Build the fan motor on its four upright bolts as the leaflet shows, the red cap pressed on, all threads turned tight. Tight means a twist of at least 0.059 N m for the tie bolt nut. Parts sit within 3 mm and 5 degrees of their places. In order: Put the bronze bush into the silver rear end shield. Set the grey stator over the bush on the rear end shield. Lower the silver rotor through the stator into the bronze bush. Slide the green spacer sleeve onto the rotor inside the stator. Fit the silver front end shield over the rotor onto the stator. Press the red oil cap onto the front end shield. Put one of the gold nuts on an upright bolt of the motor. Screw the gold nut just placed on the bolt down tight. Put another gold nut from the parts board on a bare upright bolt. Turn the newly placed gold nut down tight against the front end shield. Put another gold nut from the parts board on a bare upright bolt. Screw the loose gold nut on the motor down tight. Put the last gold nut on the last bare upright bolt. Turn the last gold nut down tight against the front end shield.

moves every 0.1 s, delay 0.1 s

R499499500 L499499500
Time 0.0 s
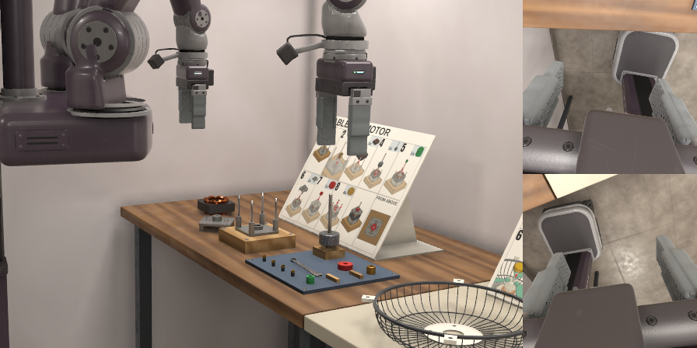C511 R529552554499600500536501407094e480446560 L461563703500600500535500406094e434446678

B501504502
B504515507
B507529514
B510542520
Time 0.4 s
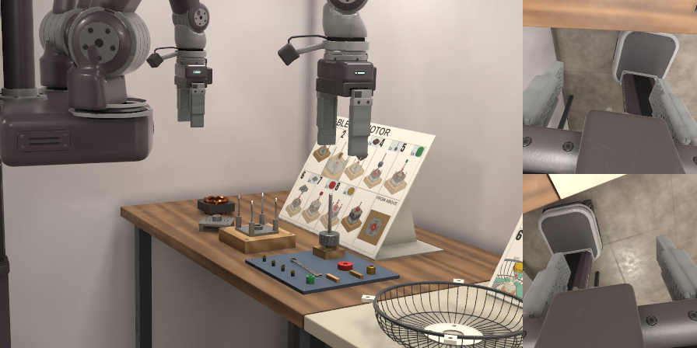C511 R530553559499600501537501407094e481446564 L459562706499600501537501407094e433446681

B512551524
B513556527
B513557528
B512553526
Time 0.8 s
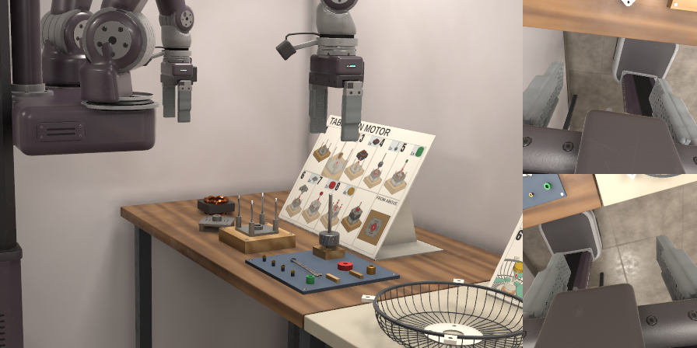C511 R529552593499600500544500410094e480445590 L447563735500600500544500410094e424446704

B510544521
R499500495 B508533516
L500498495 B505520510
hold
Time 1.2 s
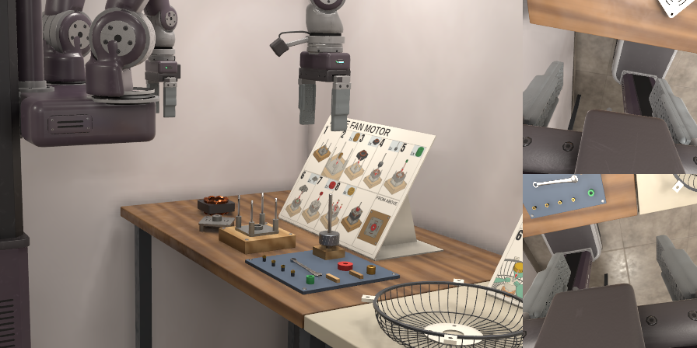C511 R526552618499600500549500413094e478445615 L437563755500600499549499413094e415446724

hold
hold
hold
hold
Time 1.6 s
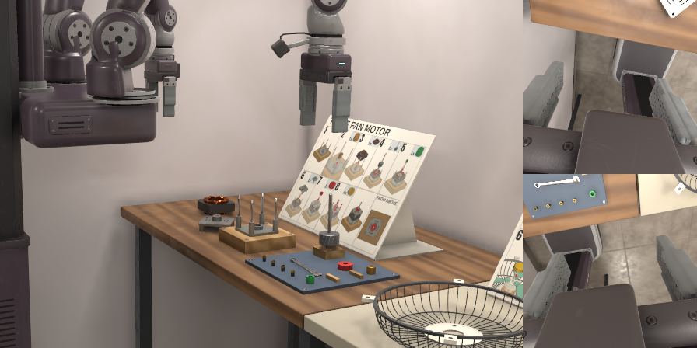C511 R527552617499600500549501413094e478446617 L437563753500600500549500413094e414446726

hold
hold
hold
hold
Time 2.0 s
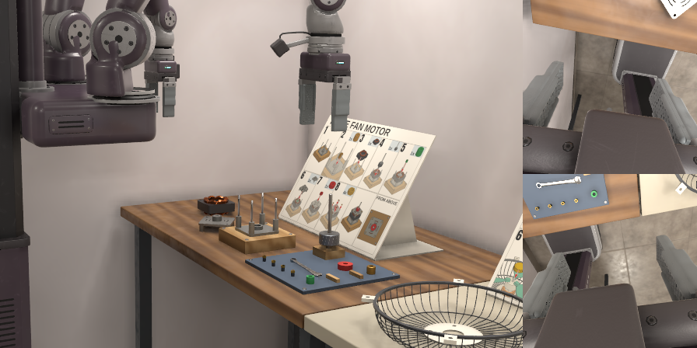C511 R527552619499600500549500413094e478446617 L437563755500600500549500413094e414446726

R506508505500500500460 L509505506
R514516513500500500460 L520511515
R521525520500500500460 L530517522
R525529524500500499486 L536520525
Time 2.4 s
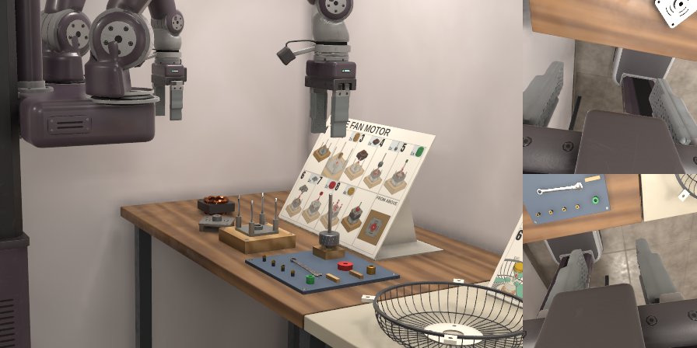C511 R529556621499600500549501413054e482448618 L441565757499600500549500413094e418449730

R527531525 L538521526
R526531524 L537521527
R525531523 L536522526
R526532524 L534522524
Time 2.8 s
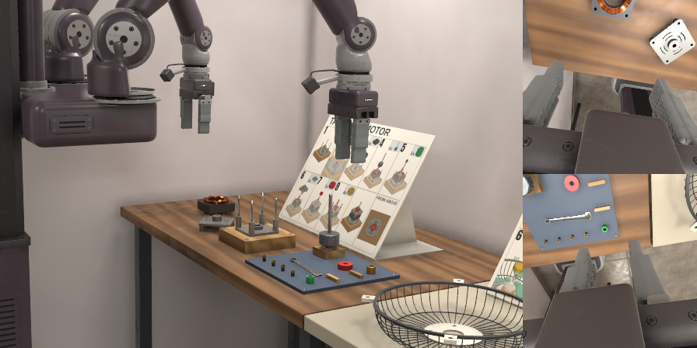C511 R542571632499600499549500413040e495460624 L459576770499600499549500413094e429460739

R526532523 L527520519
R523531521 L518516513
R517526516 L509508506
R511519511501500498500 L502502501
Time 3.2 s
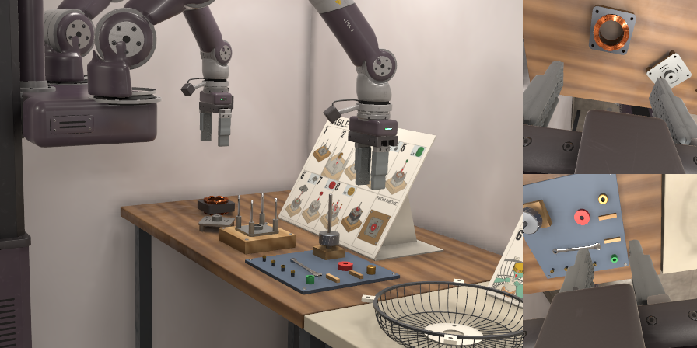C511 R553585642498600499549500413040e505476631 L470584777499600499549500413094e438473745

R505510505
hold
hold
hold
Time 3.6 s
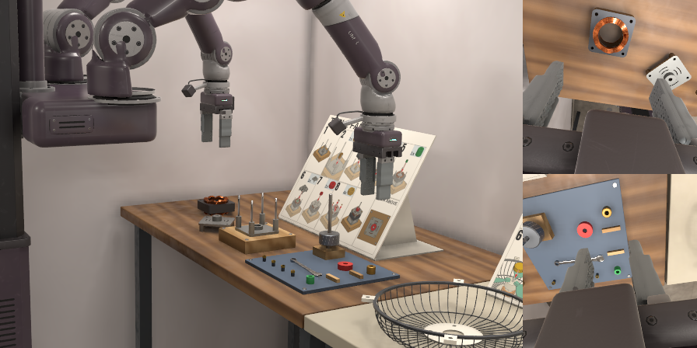C511 R555589644500600500549500413040e508481632 L470584777500600500549500413094e438473745

hold
L499499500
R499498499 L498498500
hold
hold
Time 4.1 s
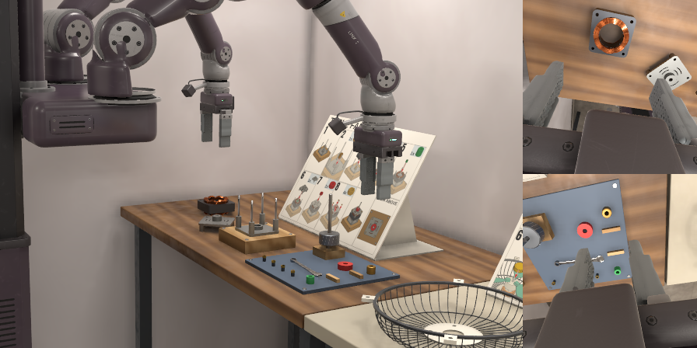C511 R555589644500600500549500413040e508481632 L470584777500600500549500413094e438473745

hold
hold
R499503500e501505500 L499502499e500504500
R499509500e501511500 L499509499e500510500
R498516500e501518500 L499516500e501517501
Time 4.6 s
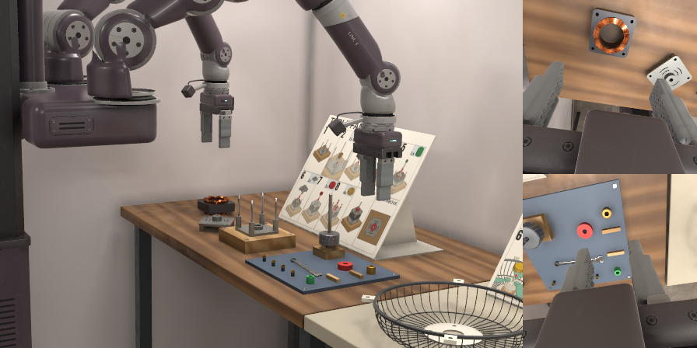C511 R555590644500600500549500413040e508482632 L470585777500600500549500413094e438474745

R499522499e502523500 L499522500e502522502
R499522499e502523500 L499523500e501523501
R499520500e501521500 L499520499e501521500
R499517500e501520500 L499518499e500519500
